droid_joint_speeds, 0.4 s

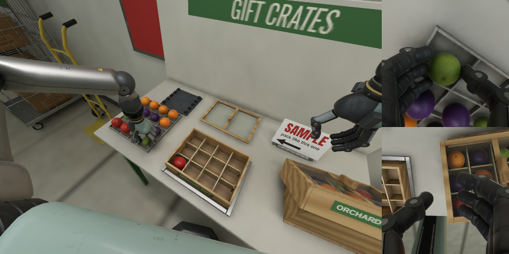R joints 150 51 -133 119 -81 34 -108, 438 -311 277, -1 0 -100, -26 -97 0, 30, tips 0 -24 144, 23 23 146, 0 23 146, -23 23 146. L joints 110 52 -127 112 -66 3 65, 475 305 37, 0 0 -100, -14 99 0, 38, tips 0 27 145, 23 -23 146, 0 -28 147, -23 -23 146. Torso joints 736. Base. Camera 130 15 608, 63 13 -77, 20 -98 0

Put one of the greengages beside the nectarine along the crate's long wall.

[0.00, 0.00, 0.00, 0.01, 0.00, 0.00, 0.00, 0.76, 0.000, 0.000, 0.000, 0.000, 0.000, 0.000, 0.000, 0.000, 0.000, 0.000, 0.000, 0.000, 0.15, 0.04, 0.08, 0.07, -0.16, 0.12, 0.03, 0.83, 0.000, -0.004, 0.000, 0.000, 0.003, -0.001, 0.000, 0.008, 0.000, 0.000, 0.005, -0.001, 0.000, 0.000, 0.000, 0.000]
